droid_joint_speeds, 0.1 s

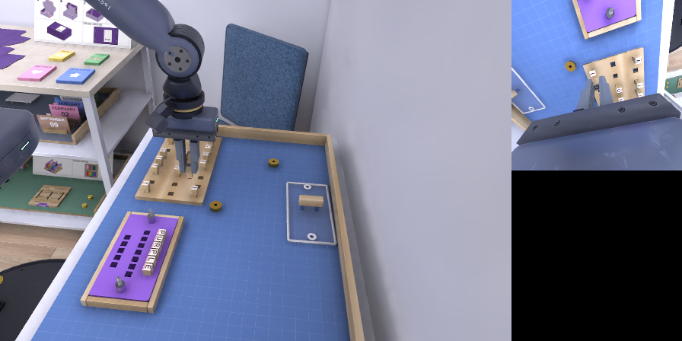R joints -6 46 85 0 49 -84, 533 51 96, 0 -1 -100, -100 0 0, 12. Torso joints 538. Base. Camera 689 -509 518, -4 80 -60, 100 8 5

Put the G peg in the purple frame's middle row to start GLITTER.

[0.46, -0.21, 0.37, 0.00, -0.16, -0.45, 1.00, 0.000, 0.000, 0.000, 0.00]
